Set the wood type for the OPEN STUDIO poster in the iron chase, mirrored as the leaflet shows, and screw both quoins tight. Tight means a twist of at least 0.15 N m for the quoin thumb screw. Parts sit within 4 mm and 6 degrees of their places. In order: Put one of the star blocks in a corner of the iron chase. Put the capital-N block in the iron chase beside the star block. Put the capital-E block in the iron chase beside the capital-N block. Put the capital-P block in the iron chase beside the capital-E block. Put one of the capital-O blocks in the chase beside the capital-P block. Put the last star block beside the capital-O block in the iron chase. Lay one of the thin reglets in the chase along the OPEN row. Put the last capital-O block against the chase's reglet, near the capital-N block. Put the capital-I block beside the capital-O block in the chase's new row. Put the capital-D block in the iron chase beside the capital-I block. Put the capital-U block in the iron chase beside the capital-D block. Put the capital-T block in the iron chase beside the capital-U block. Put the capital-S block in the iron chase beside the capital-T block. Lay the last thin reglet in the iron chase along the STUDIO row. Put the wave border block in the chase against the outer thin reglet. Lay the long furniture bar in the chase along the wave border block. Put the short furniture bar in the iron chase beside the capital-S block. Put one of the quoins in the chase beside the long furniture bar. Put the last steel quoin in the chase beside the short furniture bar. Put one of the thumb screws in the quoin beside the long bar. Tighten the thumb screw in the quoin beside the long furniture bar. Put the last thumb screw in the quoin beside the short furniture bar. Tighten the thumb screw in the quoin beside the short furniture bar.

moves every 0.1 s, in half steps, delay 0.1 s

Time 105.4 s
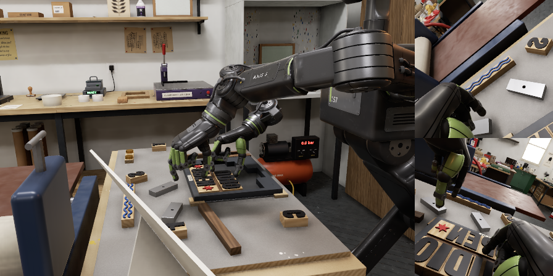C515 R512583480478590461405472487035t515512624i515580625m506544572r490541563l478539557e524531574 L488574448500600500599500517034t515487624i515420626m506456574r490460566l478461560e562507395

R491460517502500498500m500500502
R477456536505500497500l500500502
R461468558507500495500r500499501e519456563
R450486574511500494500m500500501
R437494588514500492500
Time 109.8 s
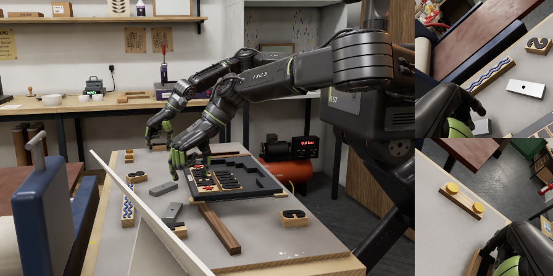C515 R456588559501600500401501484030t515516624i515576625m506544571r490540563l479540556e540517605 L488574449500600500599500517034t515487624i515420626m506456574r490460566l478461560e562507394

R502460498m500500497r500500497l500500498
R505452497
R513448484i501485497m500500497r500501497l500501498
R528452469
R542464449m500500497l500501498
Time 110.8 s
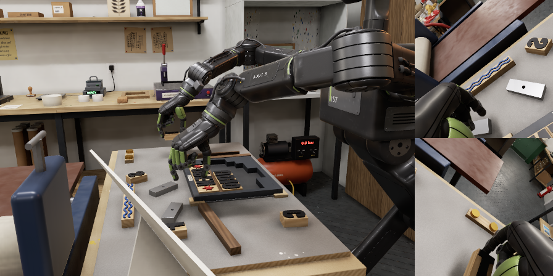C515 R471573540500600500401500484030t515515624i515576625m506545563r490541557l478541551e541508605 L488574449500600500599500517034t515487624i515420626m506456574r490460566l478461560e562507394

R574496410
R574498410
R576498410e466488443
R576500410e464486430
R574502410e464490422
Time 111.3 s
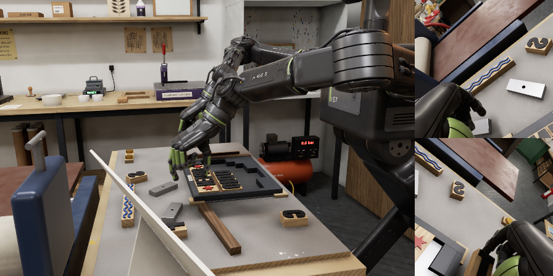C515 R491574516501600500401501483030t515515624i515576625m506545563r490542556l478541551e534505593 L488574448500600500599500517034t515487624i515420626m506456574r490460566l478461560e562507395

R573510414e466496420
R567516423e470504419
R557520433e475510426
R542520451e482514442
R528520469e489514459
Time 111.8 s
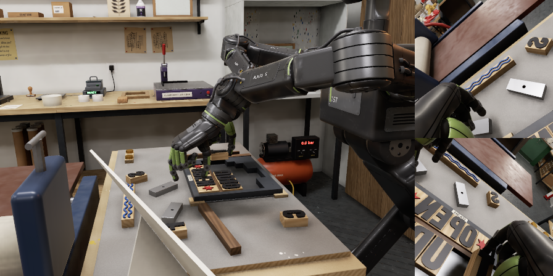C515 R509577495501600500401501483030t515515624i515576625m506545563r490542556l478541551e525505572 L488574448500600500599500517034t515487624i515420626m506456574r490460566l478461560e562507395

R515512486
R507502497
R502496502498498500500
hold
R502498502500500500500
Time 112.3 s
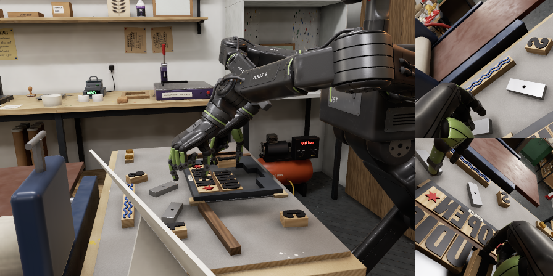C515 R513580490501600500402501483030t515515624i515576625m506545563r490542556l478541551e524507567 L488574448500600500599500517034t515487624i515420626m506456574r490460566l478461560e562508394

hold
hold
R501510504498500502500
R501524506
R501530506498500502500
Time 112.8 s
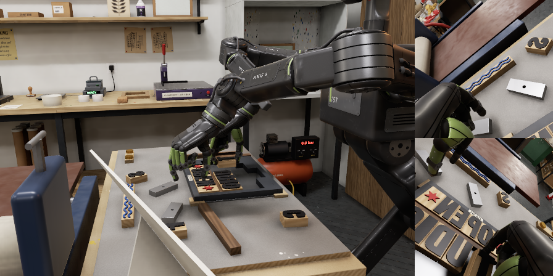C515 R513581490500600499402500483030t515515624i515576625m506545563r490542556l478541551e524508567 L488574448500600500599500517034t515487624i515420626m506456574r490460566l478461560e562508394

R500526502
R502520500
R502512498
R503504494
R504500491
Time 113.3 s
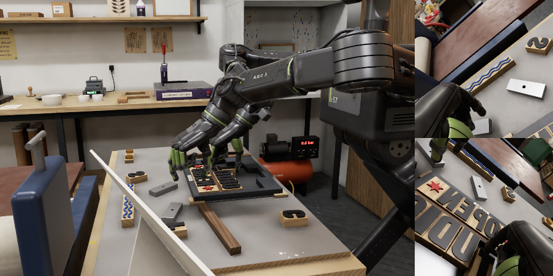C515 R513587491500600498402500483030t515515624i515576625m506545563r490542556l478541551e523512567 L488574448500600500599500517034t515487624i515420626m506456574r490460566l478461560e562508394

hold
R502500498
hold
R502500500t503515498r499501500
Rt502511499i500489499 L499498504t500504500i500496500
R504500501500500502500t501504500i500496500r500500499 L487500514504496501500
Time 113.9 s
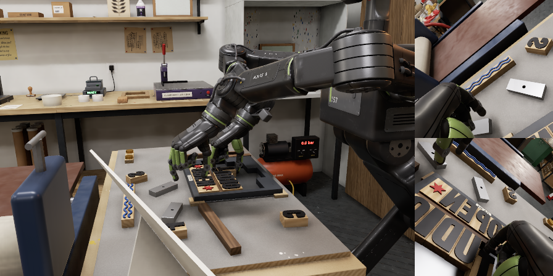C515 R513587489500600498402500483030t515515624i515576625m506545563r490542556l478541551e523513566 L488574448500600500599500517034t515487624i515420626m506456574r490460566l478461560e562508395

R504500501499500506500t499499500i500501500r501499500 L473504527508490501500
R504500501499500506500t500497500i501503500 L455506543512484502500
R504496503499500508500t500497500 L440508558515480505500
R506492503497500516500t500498500e499494492 L428508568517476507500e447524576
R507488503496500524500t500499500i500501500m500499503r500499502l500499501 L421506575519474508500e449526586
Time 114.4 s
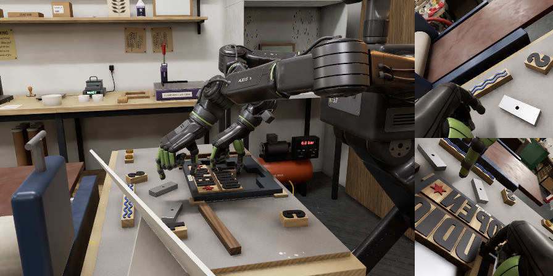C515 R513587489496600497402495483035t515513624i515579626m506545563r491542556l478541551e523513565 L479575457498600509596500527040t515491624i515416626m506456574r490460566l478461560e555511403

R508486501494500531500t500501500m500499507r499499503l500499503 L418504578521472510500e454526595
R506486501494500533500m500499507r499501505l500499503 L421506577519472510500
R494490497496500522500m500500506r500499506l501499506 L430508568516474511500
R482496497m500500504 L440512558514478511500
R479498494r500499503 L455512543510484510500
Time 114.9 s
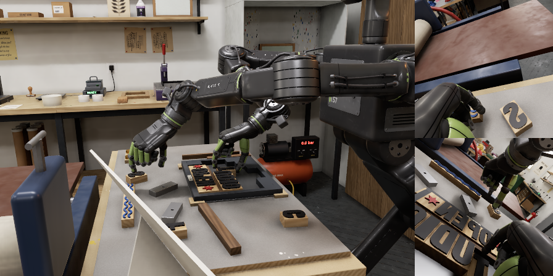C515 R513584489472596493406471483034t515513624i515580626m506543571r490541562l478540555e522514561 L457578478487596524587499550040t515491624i515416626m506456574r490460566l478461560e543519428

R483498495r500500502l500500502 L470510529507490507500
R489498496l500500501 L488506512503494505500
hold
R506494499t501502500
R514490501
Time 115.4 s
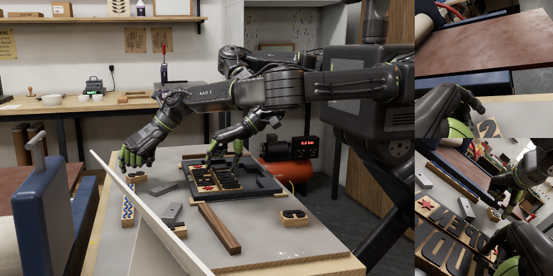C515 R509584488472596493406471483036t514511624i515580626m506543573r490540565l479539559e522514562 L450580485480594528582500557040t515491624i515416626m506456574r490460566l478461560e542524440

R512482500t501502500e500484498
R506474501500498500500
R500470512502490498500m500500501 L502496500
R497472526503478496500
R494480542501462494500r500500501
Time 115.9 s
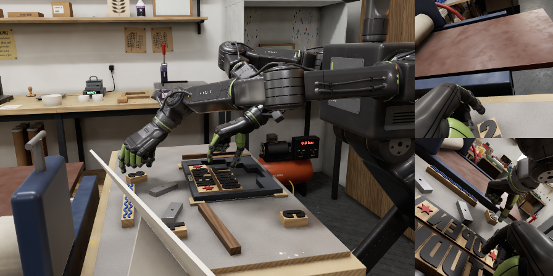C515 R510580489473596493406472480034t515513624i515580626m506543573r490540565l479539559e523510564 L450580485480594528582500557040t515491624i515416626m506456574r490460566l478461560e542523440

R492490553504450491500
R490496563506442489500e559470631
R490498567508436489500e569474623
R490496565508436491500e567474598
R491494559508438491500
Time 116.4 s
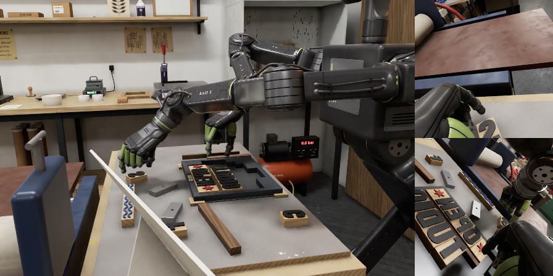C515 R508578504486598488423481439034t515513624i515580626m506543574r490540566l479539559e535503595 L450580485480594528582500557040t515491624i515416626m506456574r490460566l478461560e542524440

R492496543505452495500
R491492527502470498500e517442487
R494496519504480499500e509472494
R497498518504484499500e506492503
R499500518504484499500e504504509
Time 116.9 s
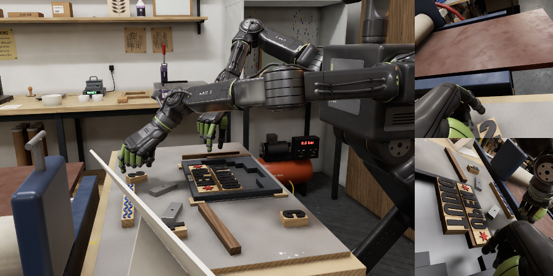C515 R506577515495599489451488413034t515513624i515580626m506543574r490540566l479539559e544490600 L449580485480594528582500557040t515491624i515416626m506456574r490460566l478461560e542524440

R499498516504482501500e504514513
R501498514502480498500e505538527
R500498520504476499500e508570544
R497502538509460498500e509594549
R492504553511448498500e506584534
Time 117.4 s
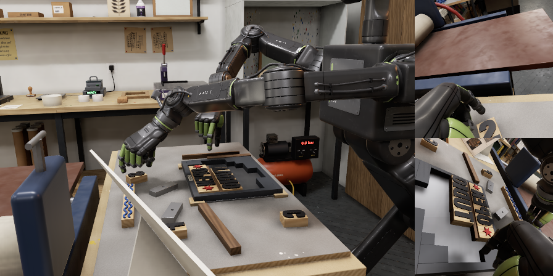C515 R505577520497600491467491406034t515513624i515580626m506543574r490540566l479539559e546498607 L450580485480594528582500557040t515491624i515416626m506456574r490460566l478461560e542523440

R494506556508446499500e500552512
R496508546508450501500
R498508534508462501500
R498508522506474501500
R500506510504486501500
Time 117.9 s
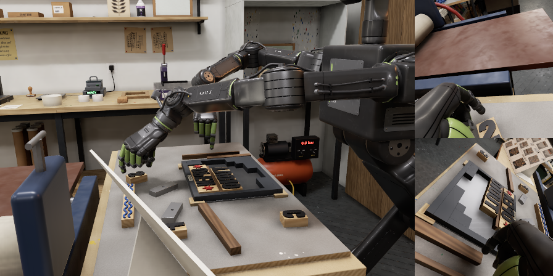C515 R503579534500600499510499401034t515513624i515580626m506543574r490540566l479539559e546511611 L449580485480594528582500557040t515491624i515416626m506456574r490460566l478461560e542524439

R502500502
hold
hold
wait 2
L503498496
hold
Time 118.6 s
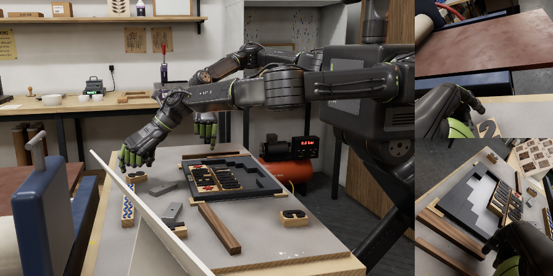C515 R502580535500600500516500401034t515513624i515580626m506543574r490540566l479539559e545511610 L449580485480594528582500557040t515491624i515416626m506456574r490460566l478461560e542524440

hold
hold
L502506498
L502516498e501526506
L502524498e501536508
L501526496e502536509
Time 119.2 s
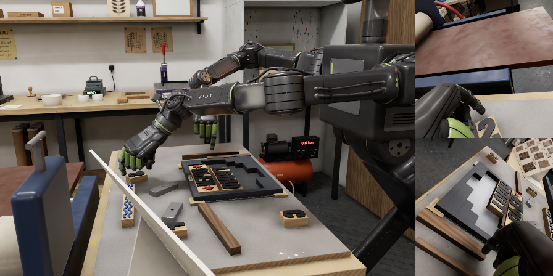C515 R502580535500600500516500401034t515513624i515580626m506543574r490540566l479539559e545511610 L449583485480594528582500557040t515491624i515416626m506456574r490460566l478461560e542526440

L500518498e502526509
L502510498e503518505
hold
hold
hold
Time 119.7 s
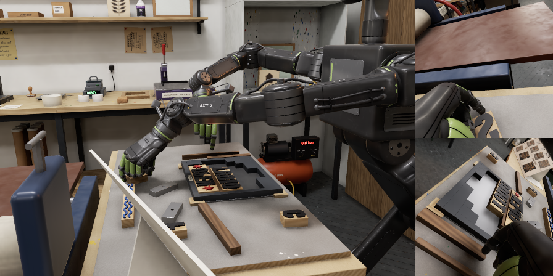C515 R502580535500600500516500401034t515513624i515580626m506543574r490540566l479539559e545511610 L449587485480594528582500557040t515491624i515416626m506456574r490460566l478461560e542532440

hold
L502500498t500493500i500504499
L502502498t500489500i500510499
Lt500497500i500501500
Lt500494499i500504500m500500499r500500499l501500499
Lt501489499i501510499m500500497r500500497l501500497
Lt501486498i501514498
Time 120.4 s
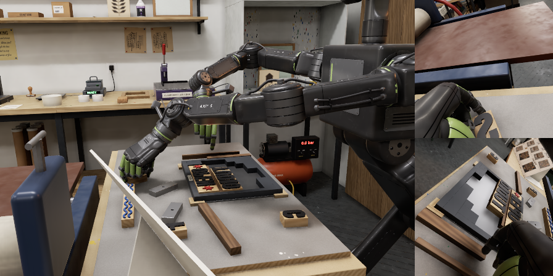C515 R502580535500600500516500401034t515513624i515580626m506543574r490540566l479539559e545511610 L449587485480594528582500557032t515485624i515420625m506456574r490460566l478461560e542532440

Lm500500497r500500497l501500497
L504496499t501485498i501515498m500500497r500500497l501499497
L504484499m500500497r500500497
L502472498m500500497r500500497l500500498
L502458498m500500497r500500497l500500498
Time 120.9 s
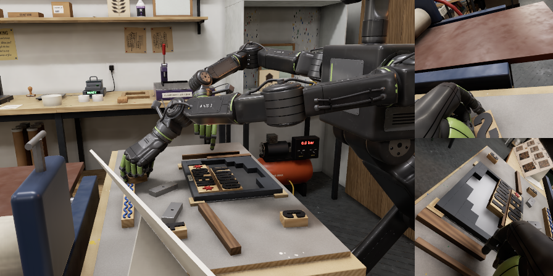C515 R502580535500600500516500401034t515513624i515580626m506543574r490540566l479539559e545511610 L449586485480594528582500557028t515483624i515422625m506456569r490460561l479460555e542532440

L506452499
L522450502502504500500m500500497r500499498l500499498
L541454508502508500500
L563468512500512500500
L580482517500516500500m500499498r499499499l500499499e511482443
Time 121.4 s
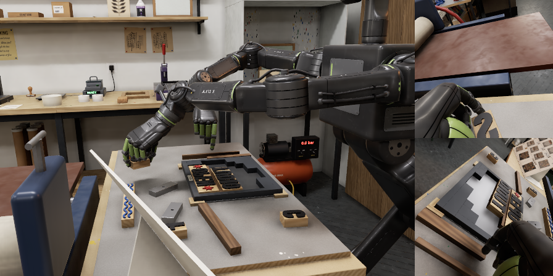C515 R502580535500600500516500401034t515513624i515580626m506543574r490540566l479539559e545511610 L453575486481594529584500555028t515482624i515422625m506456565r490459558l479460552e543526434

L598494520500520500500
L607498524500522498500
L611498527500522498500r500499499
L611500527500524498500e516500460
L611502525500524500500e515496464
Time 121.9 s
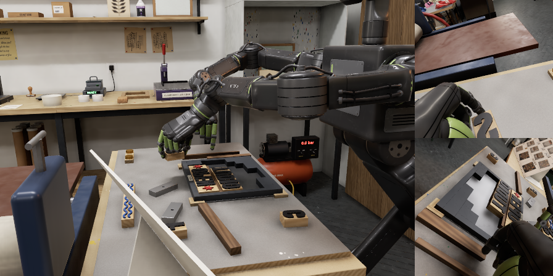C515 R502580535500600500516500401034t515513624i515580626m506543574r490540566l479539559e545512610 L479573492486594532592501540029t515482624i515422625m506455563r490458557l478459551e547524418

L609508524500522500500e514502470
L600516523500520498500e510512479
L584518520500518498500e506512487
L563522514500514498500e503510494
L543514510500510500500e503510494
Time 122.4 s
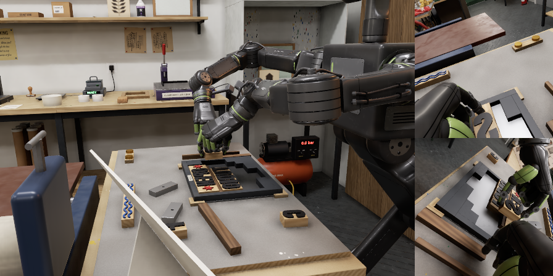C515 R502581535500600500516500401034t515513624i515580626m506543574r490540566l479539559e545511610 L504576498491594534597501523029t515482624i515422625m506455563r490458556l478459551e550525411

L524506504e500504500
hold
L502500498500500498500
hold
hold
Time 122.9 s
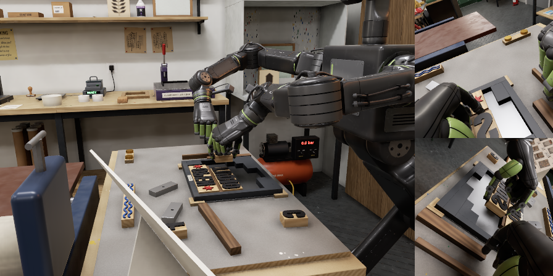C515 R502580535500600500516500401034t515513624i515580626m506543574r490540566l479539559e545512610 L511578500494594534599500517029t515482624i515422625m506455563r490458556l478459551e550526411

Rt500506500i500494500 L504514501
Rt500512500i500488500 L504528501
R504498499t500512500i500488500 L504532501t500485497i502515498
R504498499500498500500t500511500i500492500 L502528500500498500500
Rt500503500i500494500 L504520499
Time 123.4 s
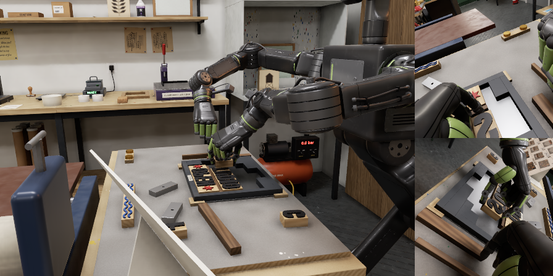C515 R503580535500600500516500401019t515523625i515570626m506543574r490540566l479539559e545512610 L511583500494594534599500517029t515482624i515422625m506455563r490458556l478459551e550529411

R504498499t500503500 L503512496500500500500
Rt500502499i500496499 L504506491
R504500499t500508498i501492498m500500498r500500498l500500499 L504500489
R502508498t500502500i499500500m499500500r499500500l500500501
R502520498m500500501 L503496496
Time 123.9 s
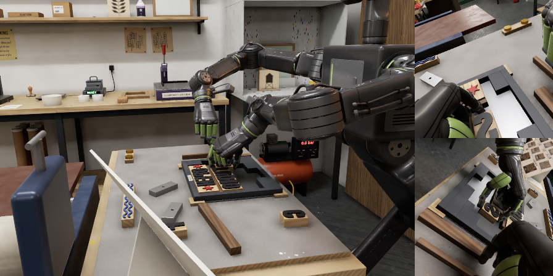C515 R503581535500600500517500401007t516531624i516561625m506543574r490540566l479539559e545512610 L512587499494594534598500518029t514482624i516422625m506455563r490458556l478459551e551532411

R502528500i499504501r500500501
R502530500
R502522498 L502498498
R503512496
hold
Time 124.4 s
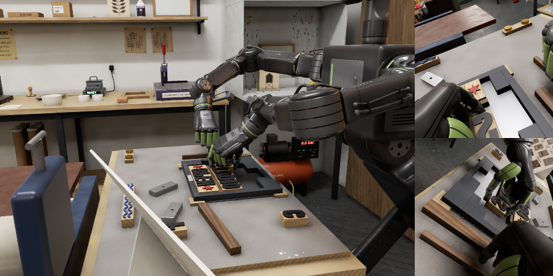C515 R503588536500600500517500401008t515531624i515563626m507543575r490540566l478539560e544515610 L512587499494594534598500518029t514482624i516422625m506455563r490458556l478459551e551532410

hold
hold
R502500500t500505500i501494500 L502498498500500502500t501493499i500508499
R502504500 L502498498499498506500t501500500i500501500
R502502498t500505500i501494500 L502496498499498506500t500502500i500498500
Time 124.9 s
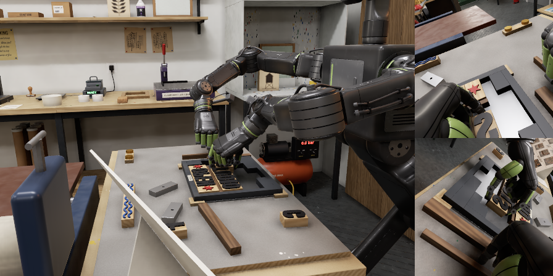C515 R503589536500600500517500402004t515533624i516560626m507543575r490540566l478539560e544515610 L512587498493594534598501518029t515483624i515422625m506455563r490458556l478459551e551532410

Rt500504500i501494500 L502496498499500508500t499502500i500497500
Rt499504500i500494500 L502492498497498516500
Rt499502499i500496498 L506488499496496524500t500501500e496504511
Rt500506498i501493497m500500497r500500497l501500498 L508486501494494531500t500502500i500501500m500500502r500501501l500501501e493506517
Ri501494497 L506488501496494534500t501502500i500501500m500501506r500503503l501502503e492508521
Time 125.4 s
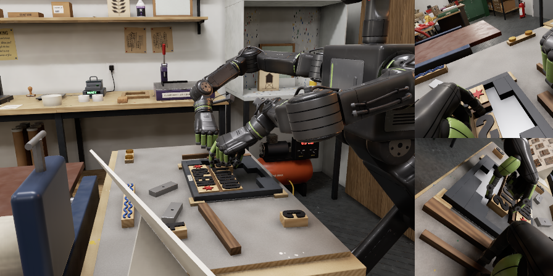C515 R503589535500600500517500401000t515535625i516556626m506543574r490540566l478539560e544515610 L512585498479593531597516520033t514485624i515419625m506455563r490458556l478459551e550533412

R502486498t501508498i501493498m500500497r500500497l501500497 L496494497498496522500r500501506l500502505e496506511
R502470498m500500497r500500497 L485496493m500500506r500501505
R502458498m500500497r500500497l500500498 L479498490m500500505l500500502
R503454494e504478501 L481498492r500500502l501500502
R508450481500510500500m500500497r500501498l500500498 L489496496r500500502
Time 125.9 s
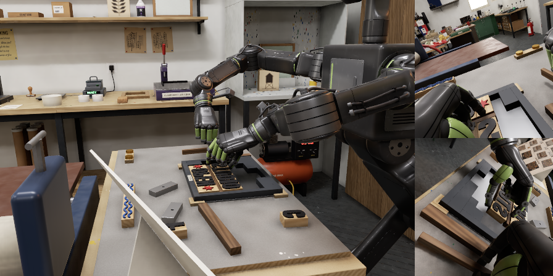C515 R503583535500600500517500401000t515537624i516556626m507544569r490540561l479539556e545514610 L508584497466590529593529522034t515487624i515419625m506456572r490460562l478461556e550533413

R514454470500520500500 L496496497r500500502
R512470478498516500500 L506494499l500500501
R506488491r499501499l500501499 L514490501t500498500l500500501
L514482503
L504472499m500500501r500500501l500500501
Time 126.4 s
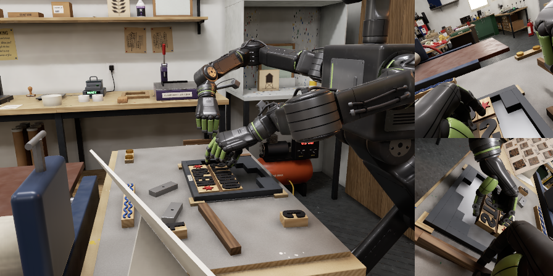C515 R505576531500600499507499400000t515537624i516556626m507544567r490541559l479540554e547509611 L508583497466590529593528522034t515487624i515419625m506456573r490460565l479461558e550533413

L488462486498500498500
R505496493502504500500 L473458471495500495500m500500501
R514494466500524500500 L456470453493500493500m500500501e512456470
R523492439498542502500 L444484443492500490500
R526494436498542502500e490450476 L447494445492500490500l501500501
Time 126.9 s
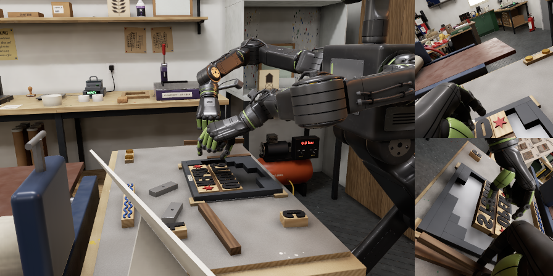C515 R506575527500600499495499400000t515537624i516556626m507544567r490541559l478540554e546508610 L501575490470592525594525521034t515487624i515419625m506456574r490460565l478461559e551526409

R524496446498536502500e488440467 L457496457493500493500
R521496455498532502500e487440459 L464498463495500493500
R520496457496532501500e486444453 L464498465495500493500
R520498457498530500500e484456454 L466498465495500493500
R522498457498528500500t502507498e480482464 L468498466495500495500
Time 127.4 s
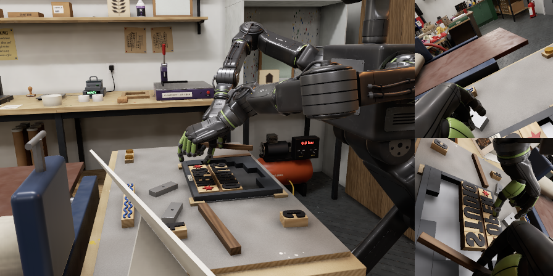C515 R512575513498600498464497407000t515537624i516556626m507544567r490541559l478540554e543493601 L489575479477595519596519519034t515487624i515419625m506456574r490460566l479461560e554521404

R520498459498528500500e478512478 L466498465495500495500
R518498459498530502500e474534485 L465496467495500495500
R518500459498532502500e469546482 L465498467495500495500
R525502442498544502500e452558454 L452498452492500490500
R533506419497558504500e434556404 L431498434488500488500
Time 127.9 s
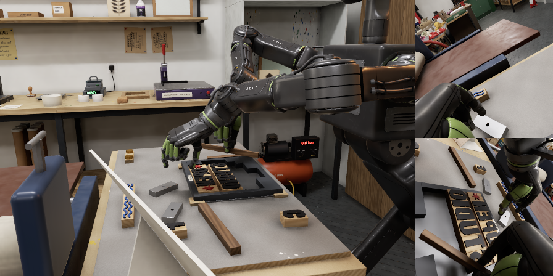C515 R516575502497600497439496421000t516537625i516556626m507544567r490541559l478540554e537496595 L479575470483598514597514518034t515487624i515419625m506456574r490460566l479461560e554518403

R535514413497560504500e437540368 L419502422488500486500
R531518418497554504500 L419506420488500486500
R525518440497542504500 L428510428488500488500
R521516461499530504500 L438518442490502490500
R513510482500516502500 L453518459491500492500
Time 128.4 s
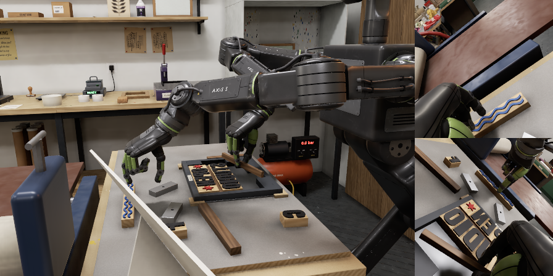C515 R524580482493600497410492456000t516537625i516556626m507544567r490541559l478540554e523507565 L459577449496600504598503517034t515487624i515419625m506456574r490460566l479461560e550518410

L469516472495500495500
L484510487
R502498502500500500500 L497504495498500500500
R502498500
hold
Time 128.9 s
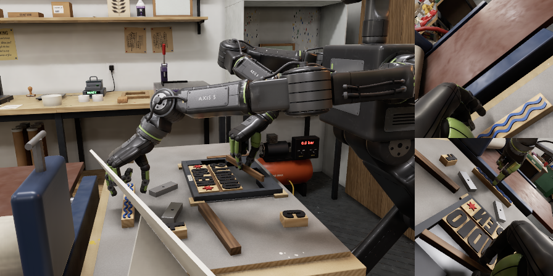C515 R525581481492600497408491461000t516537625i516556626m507544567r490541559l478540554e523509559 L452580444500600501599500517034t515487624i515419625m506456574r490460566l479461560e547522417

hold
hold
L502498502
R502500502 L501498504
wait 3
R500508502500502500500 L502496500t500495500i500505500
